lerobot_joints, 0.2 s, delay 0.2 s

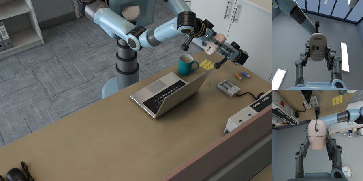R joints 79 -15 59 45 -105 -41, 644 73 346, 8 77 -63, -98 18 9, 53. L joints 60 2 38 130 -94 -77, 644 84 322, -8 -78 63, 98 -16 -8, 49. Torso joints 320. Camera 1274 -764 1022, -60 39 -70, 56 82 -2
{"right_j1.pos": 78.8, "right_j2.pos": -14.8, "right_j3.pos": 58.8, "right_j4.pos": 44.8, "right_j5.pos": -104.8, "right_j6.pos": -41.1, "right_grip.pos": 51, "left_j1.pos": 60.3, "left_j2.pos": 1.9, "left_j3.pos": 38.5, "left_j4.pos": 130.3, "left_j5.pos": -93.9, "left_j6.pos": -77.3, "left_grip.pos": 48, "t1.pos": 320.1}

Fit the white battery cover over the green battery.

{"right_j1.pos": 78.2, "right_j2.pos": -15.9, "right_j3.pos": 57.7, "right_j4.pos": 43.9, "right_j5.pos": -103.4, "right_j6.pos": -41.9, "right_grip.pos": 47, "left_j1.pos": 60.4, "left_j2.pos": 1.6, "left_j3.pos": 38.9, "left_j4.pos": 130.2, "left_j5.pos": -93.6, "left_j6.pos": -77.2, "left_grip.pos": 42, "t1.pos": 320.1}
